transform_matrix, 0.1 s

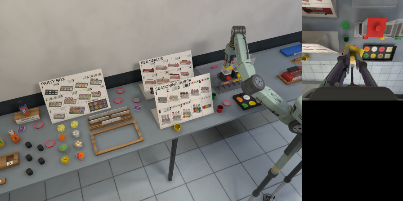R 752 142 1105, 1 0 -100, 1 -100 0, 14. Base. Camera -274 1109 2107, 64 -25 -72, -36 -93 0
matrix: 1.000 0.007 0.009 0.752 0.007 -1.000 0.002 0.142 0.009 -0.002 -1.000 1.105; gripper: 0.014
base: 0.000 0.000 0.000

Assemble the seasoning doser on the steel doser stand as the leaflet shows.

matrix: 0.997 0.077 0.009 0.774 0.077 -0.997 0.002 0.093 0.009 -0.002 -1.000 1.112; gripper: 0.012
